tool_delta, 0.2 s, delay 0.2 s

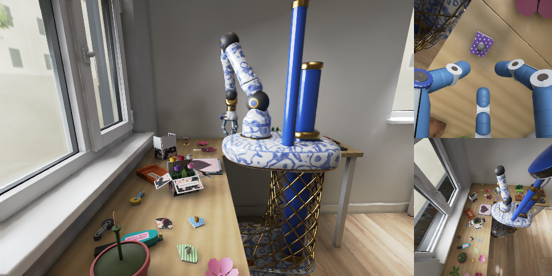R 153 318 1314, 0 100 0, -17 0 99, 35, tips 0 -26 146, 22 12 146, -21 12 146. Base. Camera 445, 0 26 97, 100 2 0

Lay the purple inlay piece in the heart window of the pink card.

R497502523499500510501t500501500i501500500m499500500
